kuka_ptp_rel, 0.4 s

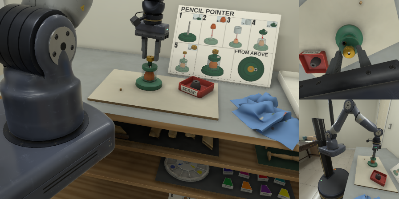R joints -10 50 74 0 56 2, 573 93 125, -1 0 -100, -14 99 0, 37. Torso joints 503. Base. Camera -215 -417 451, 74 47 -47, 56 -83 5

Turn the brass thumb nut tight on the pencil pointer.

PTP_REL {A1 0.03, A2 -0.01, A3 0.01, A4 -0.01, A5 0.06, A6 0.60}
GRIP(0.3)
